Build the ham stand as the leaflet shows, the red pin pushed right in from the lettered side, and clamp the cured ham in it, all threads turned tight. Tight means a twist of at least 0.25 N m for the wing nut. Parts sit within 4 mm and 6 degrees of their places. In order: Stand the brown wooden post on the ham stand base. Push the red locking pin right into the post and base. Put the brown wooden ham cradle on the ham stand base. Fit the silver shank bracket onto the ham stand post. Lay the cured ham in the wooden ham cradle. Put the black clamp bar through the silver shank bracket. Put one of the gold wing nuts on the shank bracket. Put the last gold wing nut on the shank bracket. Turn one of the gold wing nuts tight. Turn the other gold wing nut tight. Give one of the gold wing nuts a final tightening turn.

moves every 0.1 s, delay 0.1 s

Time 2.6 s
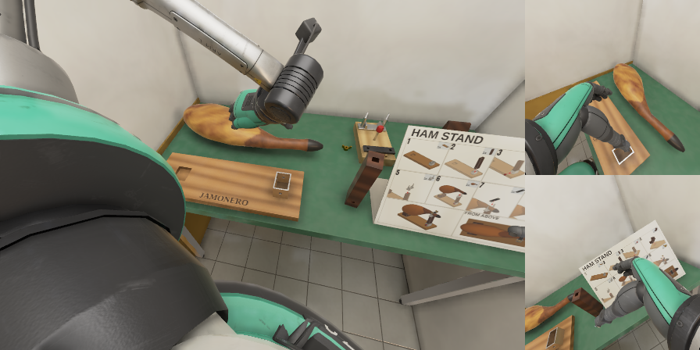C551 R603572289446545571579499561096t515488623i521606624m504606625r487607622l472604602e569598180 L498570348526583550589500454096t515512623i521394624m504394625r487393622l472396602e436494325 E537549

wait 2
L499503499498498498500
L497507497494496496500e494502499
L495511495490494493500e491503497
L495515492487491490500e486504497
L496518488483487487500e483507498
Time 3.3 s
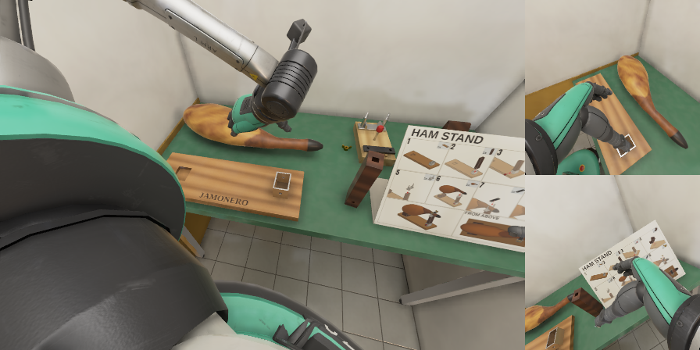C551 R603572289446545571579499561096t515488623i521606624m504606625r487607622l472604602e569598180 L497575346530586542592486463096t515512623i521394624m504394625r487393622l472396602e432495324 E537549

L499520484480484483500e480510497
L503519480477481479500e476513496
L509517476474478475500e473515494
L517512474471475472500e472518494
L526505474468471468500e471522493
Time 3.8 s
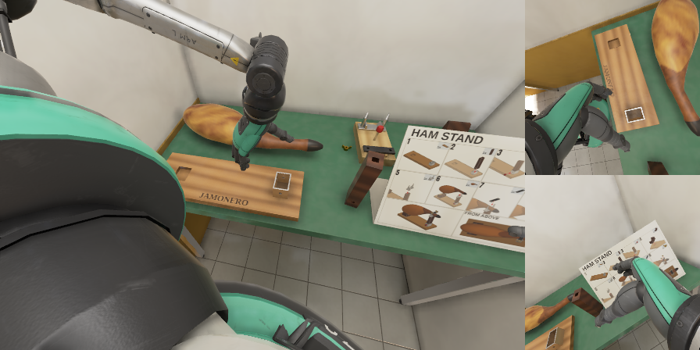C551 R603572289446545571579499561096t515488623i521606624m504606625r487607622l472604602e569598180 L501584335553583520583445511096t515512623i521394624m504394625r487393622l472396602e421501322 E537549

L534495477466467465500e470527492
L541483485464463462500e471531491
L544471495462460461500e473535491
L544460508460458460500e476539491
L539454522457456461500e479543491
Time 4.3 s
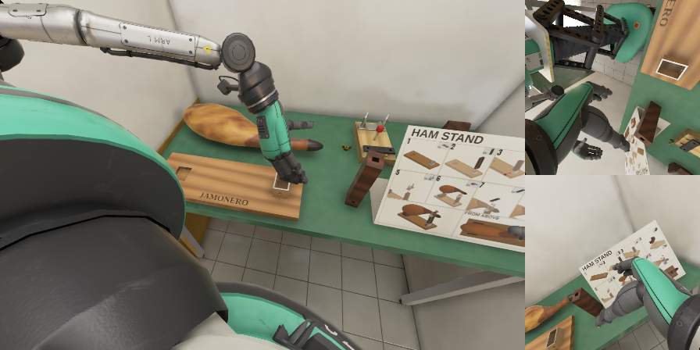C551 R603572289446545571579499561096t515488623i521606624m504606625r487607622l472604602e569598180 L523572329584548525506447584096t515512623i521394624m504394625r487393622l472396602e407516318 E537549

L531452538454454462500e482548491
L520456551451454464500e487550490
R500499500 L508467560449455466500e493553491
L499484563446457470500e497553492
L494501560444460473500e503552493
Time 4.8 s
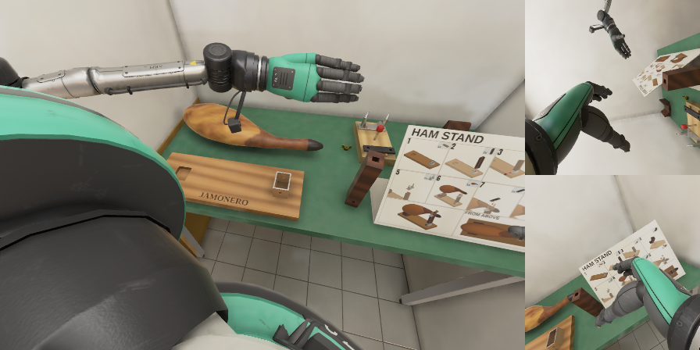C551 R603572289446545571579499561096t515488623i521606624m504606625r487607622l472604602e569597180 L531553356573537557432543559096t515512623i521394624m504394625r487393622l472396602e402539314 E537549

L492522553442464478500
L494537540442469482500
L500546524443474486500e517546495
L505546510446480488500e519540496
L510537498450486489500e519534496
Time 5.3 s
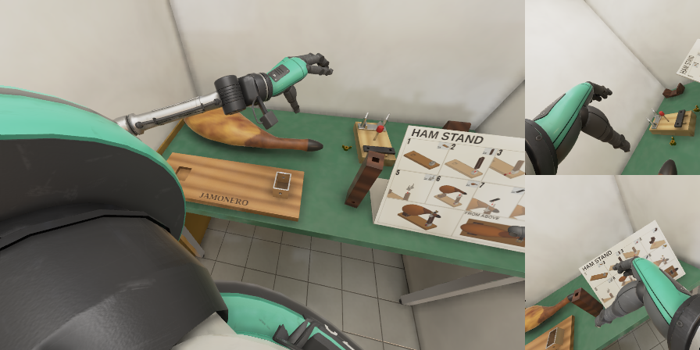C551 R603572289446545571579499561096t515488623i521606624m504606625r487607622l472604602e569597180 L529572373562570535445571456096t515512623i521394624m504394625r487393622l472396602e408562312 E537549

L512528491455491489500e519530496
L515521485459495490500e518526496
L516517481463497491500e517522497
L516512479467499493500e516518497
L515509479471501494500e515515498
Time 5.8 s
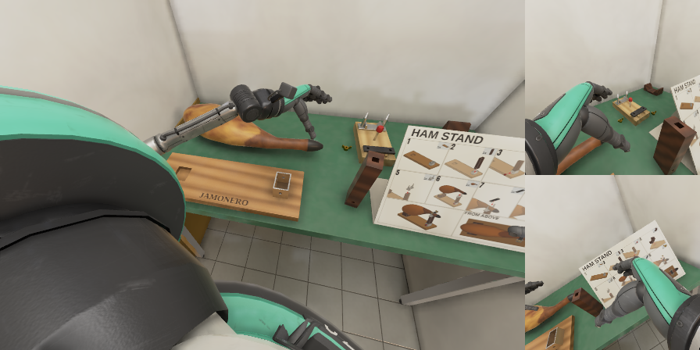C551 R603572289446545571579499561096t515488623i521606624m504606625r487607622l472604602e569598180 L537583364572568489460529413096t515512623i521394624m504394625r487393622l472396602e418575310 E537549

L514505480476502495500e513512498
L512503482481502496500e511510498
L509501485485502497500e508507499
L506500490489502498500e506505500
L503500494494501499500
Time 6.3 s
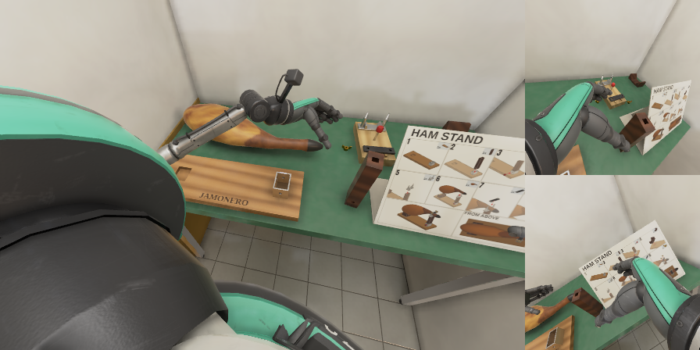C551 R603572289446545571579499561096t515488623i521606624m504606625r487607622l472604602e569598180 L543584355576555466458501409096t515512623i521394624m504394625r487393622l472396602e423579310 E537549

hold
hold
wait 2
Li501500500r500511501l500502501
Li502500500m501500500r500542494l502524507
Li502500500m502500500r502564467l506554496
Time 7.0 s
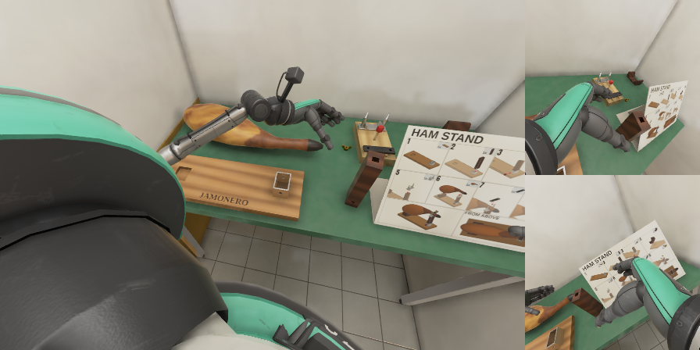C551 R603572289446545571579499561096t515488623i521606624m504606625r487607622l472604602e569597180 L543584354576555465458500409096t515512623i522395624m504394625r487409622l472402605e423580309 E537549

Lr503551448l507561468
Ll504538454
Lr501504479l502512463
Ll500500486
Li501502501r500500495l501500494
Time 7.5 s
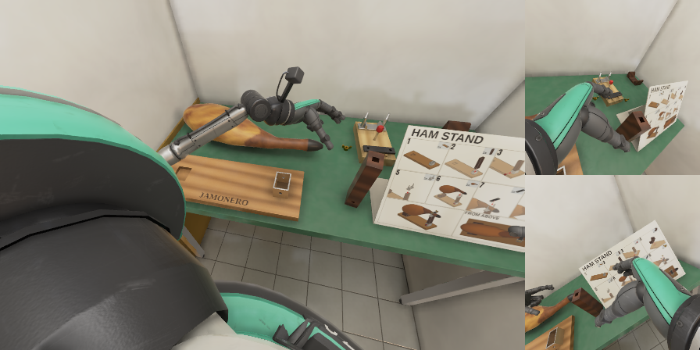C551 R603572289446545571579499561096t515488623i521606624m504606625r487607622l472604602e569597180 L543584354576555465458500409096t515512623i523394624m506394625r490461571l479461562e423580309 E537549

R497503498 L502501499t500495501i501506501m500505500
R493507495 L505504498
R486515490 L507507497t500496501i500504500m500505500
R479523485 L507508496t500495501i500501500m500501500
R473529481 L508510495t500498500m500502500
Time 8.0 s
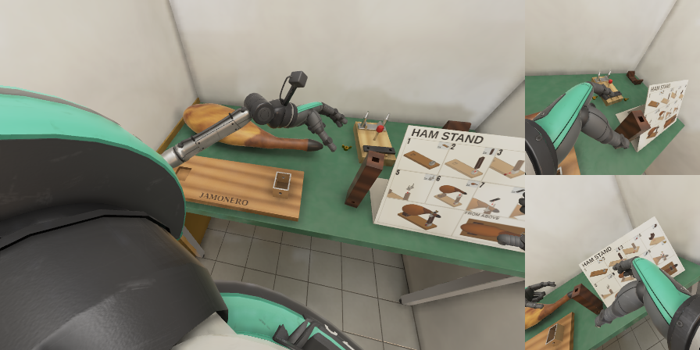C551 R598578285446545571579499561096t515488623i521606624m504606625r487607622l472604602e561598175 L545587353576555465458500409092t515507624i524401625m506399625r490460566l479461559e425581309 E537549

R469532478 L510512494t500499500
R468534477 L512513494
R468534478 L512514494
R468534478 L513514494500501500500
R468534478500500500500e466476467 L513514494
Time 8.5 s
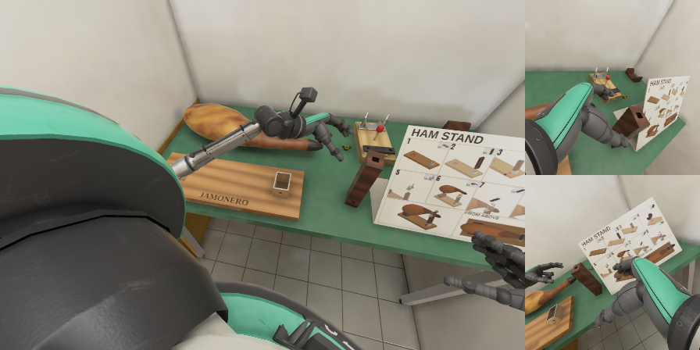C551 R582595274446545571579499561096t515488623i521606624m504606625r487607622l472604602e538594159 L551594350576555464457500410090t515506624i524401625m506400625r490460566l479461559e430585307 E537549

R468535477e475470465 L512514494
R468535477 L512513494
R468534478 L512513494
R468534478 L512513495
R471531480e486477484 L510512495
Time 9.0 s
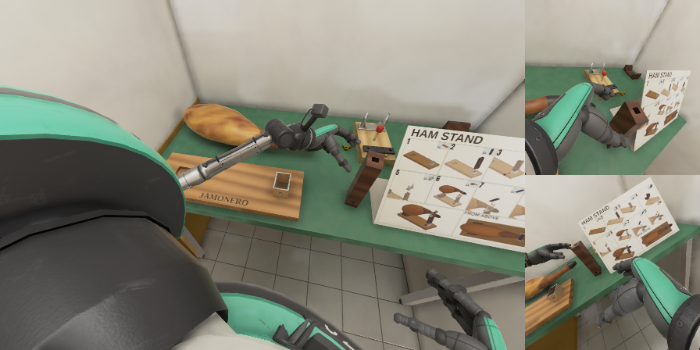C551 R565613263446545571579499561096t515488623i521606624m504606625r487607622l472604602e524579146 L557601347576554464457500410090t515506624i524401625m506400625r490460566l479461559e435589305 E537549

R475527482e494480485 L509510496
R480521487e498486490 L507508496
R486515490 L506507497
R492508495 L504504498
R496503498
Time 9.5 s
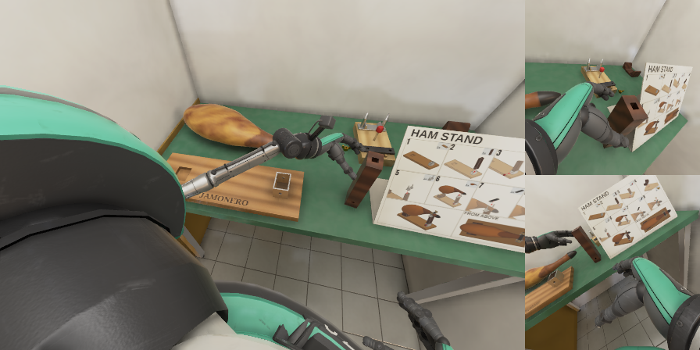C551 R557623256446545571579499561096t515488623i521606624m504606625r487607622l472604602e521573142 L561605345576554464457500410090t515506624i524401625m506400625r490460566l479461559e438591304 E537549

hold
hold
L501500500
R500500500 L504503499
L508506497
L511508495
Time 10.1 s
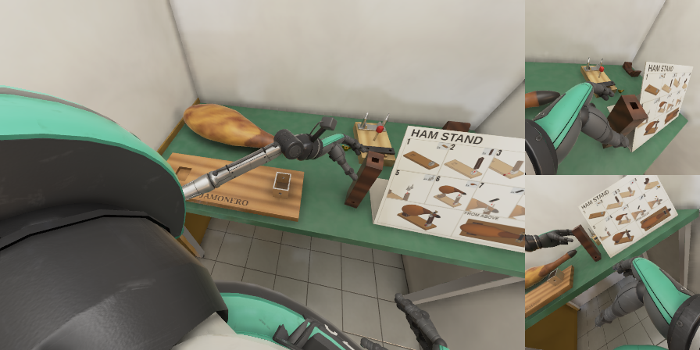C551 R556623256446545571579499561096t515488623i521606624m504606625r487607622l472604602e521573142 L562606345576555464457500410090t515506624i524401625m506400625r490460566l479461559e440592303 E537549

L513509494
L513509494
L513509495500499500500
L511508495
L509507496
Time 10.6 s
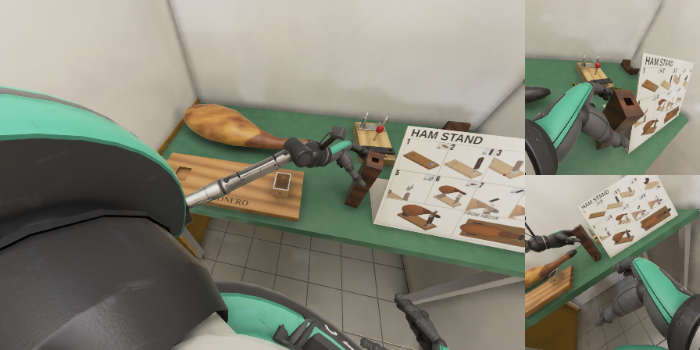C551 R556623256446545571579499561096t515488623i521606624m504606625r487607622l472604602e521573142 L569611342576554464458500409090t515506624i524401625m506400625r490460566l479461559e446594301 E537549

L505504498
hold
L500500500
hold
Lt500497500i500503500m500503500
Lt500495500i500505500m500505500
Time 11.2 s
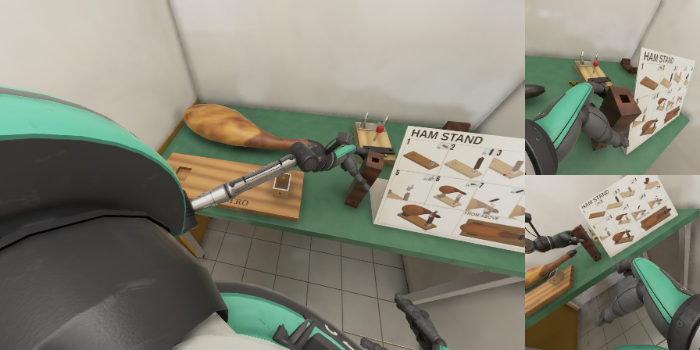C551 R556623256446545571579499561096t515488623i521606624m504606625r487607622l472604602e521573142 L571612341576554465458500409089t515505624i524402626m506401625r490460566l479461559e447595300 E537549

Lt500495500m500505500
Lt500495500i500504500m500505500
Lt500495500i500504500m501505500
Lt500495500i500504500m501505500
Lt500495500i500504500m500505500
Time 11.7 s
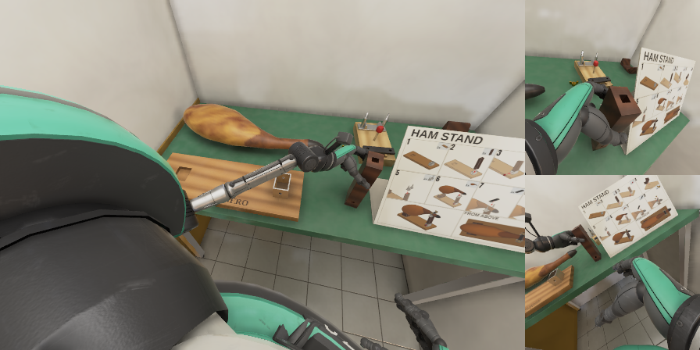C551 R556623256446545571579499561096t515488623i521606624m504606625r487607622l472604602e521573142 L571612341576554465458500409073t515497624i524409626m507409625r490460566l479461559e447595300 E537549

Lt500495500i500504500m500505500
Lt500495500i500505500m500505500
Lt500496500i500505500m500505500
Lt500496500i500505500m500505500
Lt500496500i500505500m500505500
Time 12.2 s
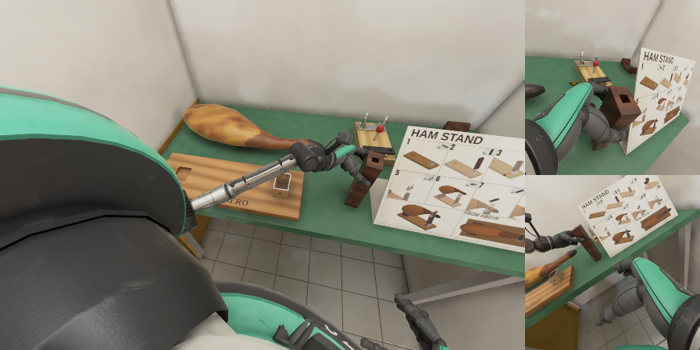C551 R556623256446545571579499561096t515488623i521606624m504606625r487607622l472604602e521573142 L571612341576554465458500409059t515491624i524416625m506417625r490460566l479461559e447595300 E537549

Lt500501500i500505500m500505500
Lt500496500i500502500m500502500
Lt501484499i499506500m500506499r500499498l500499498
Lt502472496i499510499m499510498r500500497l500500497
Lt502470494i499513498m499513496r500500497
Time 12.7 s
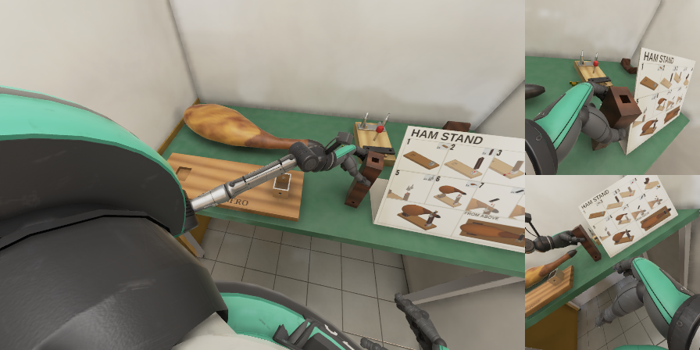C551 R556623256446545571579499561096t515488623i521606624m504606625r487607622l472604602e521573142 L571612341576554465458500409055t515488624i524418626m506418625r490460565l479461558e447595300 E537549

Lt502470494i499516498m499516496r500500497l501500498
Lm500516496r500500497l501499498
Lr500500497l501499498
Lr500500497l500500498
L500498500
L500491500r500500497l500500498
L500483500
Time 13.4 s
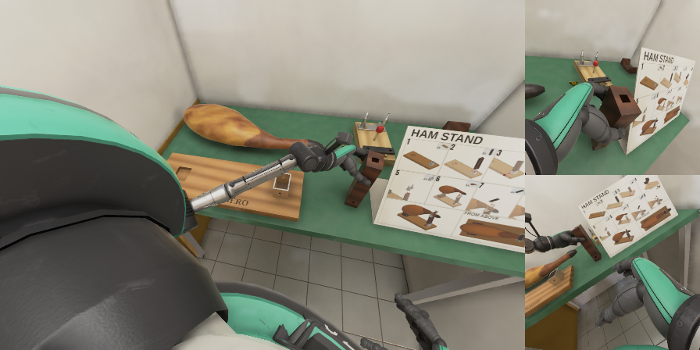C551 R556623256446545571579499561096t515488623i521606624m504606625r487607622l472604602e521573141 L570612341576555464458499409054t515488624i524419626m506419625r491460560l479460554e447595300 E537549

L499473500501500499500
L497467500t503470494r499499499l500499499
L489463501500499500500
L479463502500498500500
L466470502500497500500r500499499l500499499
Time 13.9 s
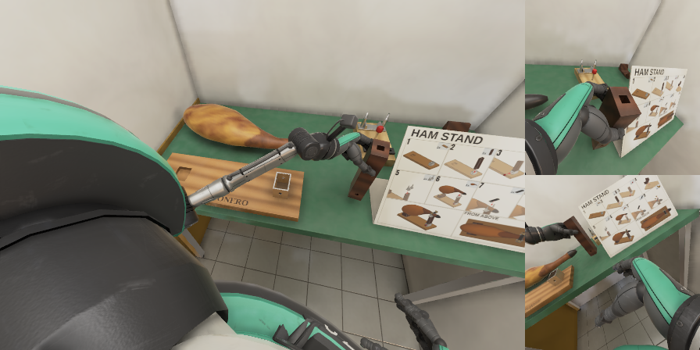C551 R556623256446545571579499561096t515488623i521606624m504606625r487607622l472604602e520573141 L567598342576555466459500409054t514488624i524419626m506419625r490460557l479459552e444593302 E537549

L455476503500496500500
L448481504499495500500
L446482505499494499500r500498499
L446483505500495499500
L446483504500495500500
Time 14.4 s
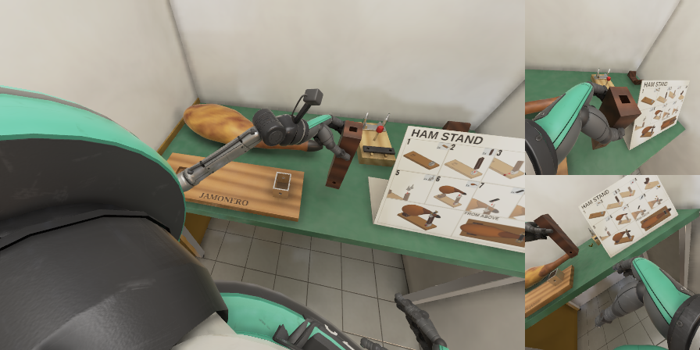C551 R556623256446545571579499561096t515488623i521606624m504606625r487607622l472604602e521573141 L543586344580554473468500405054t514488624i524419626m506419625r490458556l478458551e422588298 E537549

L447482504500495500500
L448483504500495500500
L450489504500495500500
L455498504500496500500
L469510503500497500500
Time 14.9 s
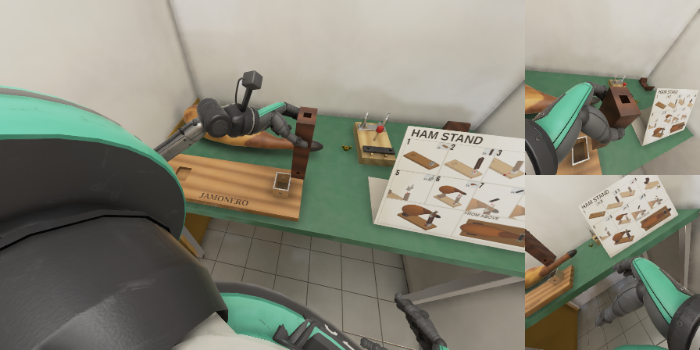C551 R556623256446545571579499561096t515488623i521606624m504606625r487607622l472604602e521573141 L517579347582554481477501403054t514488624i524419626m506419625r490457556l478458551e403579285 E537549

L483520502
L494522501
L498518501t505470494
L500510500
hold
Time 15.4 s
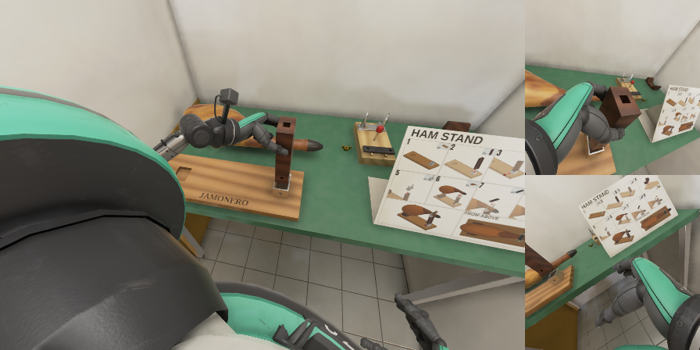C551 R556623256446545571579499561096t515488623i521606624m504606625r487607622l472604602e521573141 L510588347582554482478500402054t515488625i524419626m506419625r490457556l478458551e401579279 E537549

hold
hold
L499500500
L499502501
L499504501
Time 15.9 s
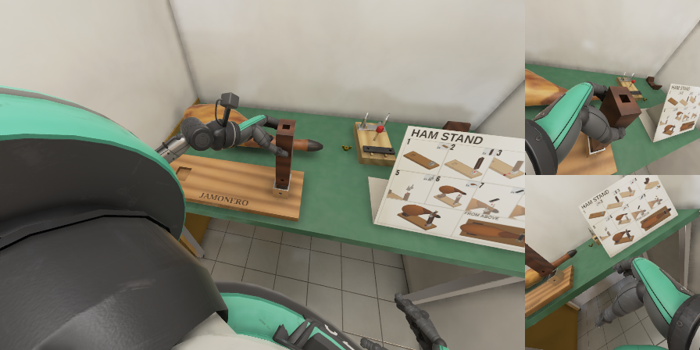C551 R556623256446545571579499561096t515488623i521606624m504606625r487607622l472604602e521573141 L510589347582554482478501402054t516488625i524419626m506419625r490457556l478458551e401579278 E537549

L499505500
L499506500
L499506500t502470494
L499505500
L500504500
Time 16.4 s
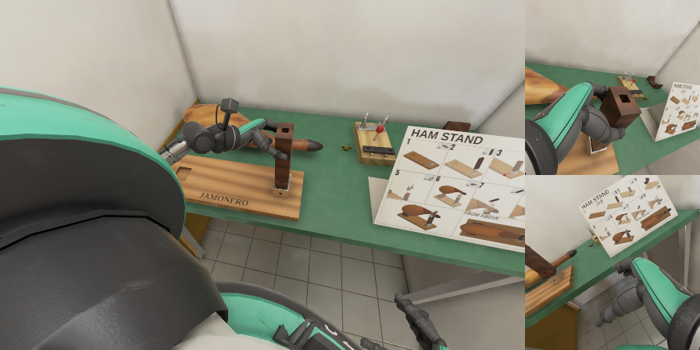C551 R556623256446545571579499561096t515488623i521606624m504606625r487607622l472604602e521573141 L510592348582554482478501402054t516488625i524419626m506419625r490457556l478458551e401579278 E537549

L500504500
L500505500
L500505500
L500505500
L500504500500501501500
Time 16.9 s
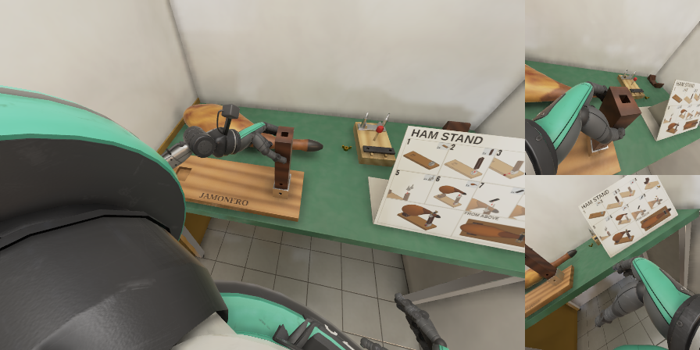C551 R556623256446545571579499561096t515488623i521606624m504606625r487607622l472604602e521573141 L510594348582554482478501402054t515488625i524419626m506419625r490457556l478458551e402579277 E537549

L501505499
L501505499
L501505500
L500504500
L500504500
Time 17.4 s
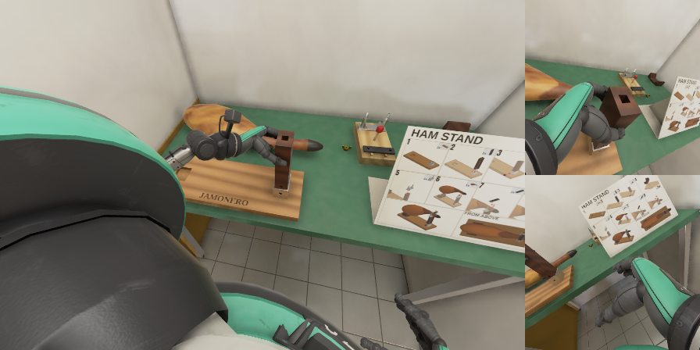C551 R556623256446545571579499561096t515488623i521606624m504606625r487607622l472604602e521573141 L510598348581555481477500403054t515488625i524419626m506419625r490457556l478458551e402579278 E537549

L500505499500499501500
L500505500
L500504500500500500500
L500505500
L500505499
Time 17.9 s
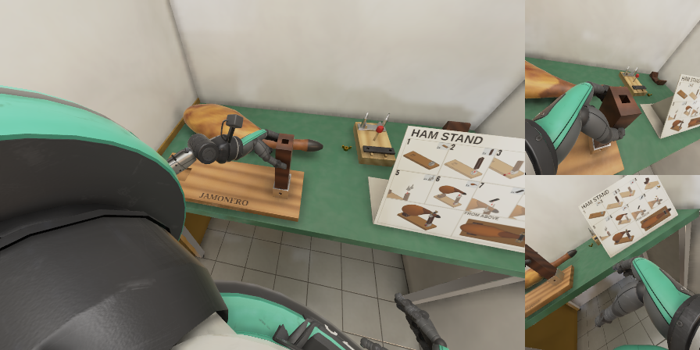C551 R556623256446545571579499561096t515488623i521606624m504606625r487607622l472604602e521573141 L510600348581555482478500402054t515488625i524419626m506419625r490457556l478458551e402580277 E537549

L500505499
L500504500
L500505500
L499505500
L499505500
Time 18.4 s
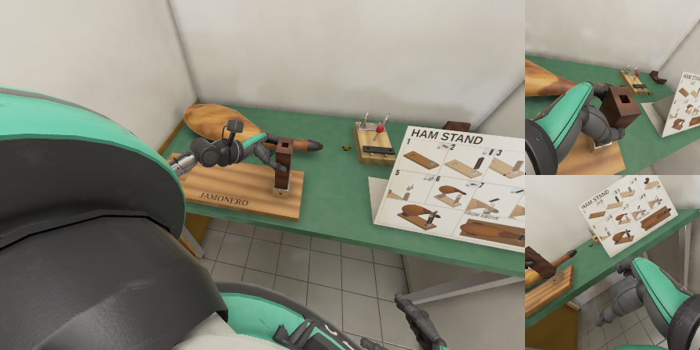C551 R556623256446545571579499561096t515488623i521606624m504606625r487607622l472604602e521573141 L511603348581555482478500402054t515488625i524419626m506419625r490457556l478458551e402580277 E537549

L500504500
L500503500
L500502500
hold
hold
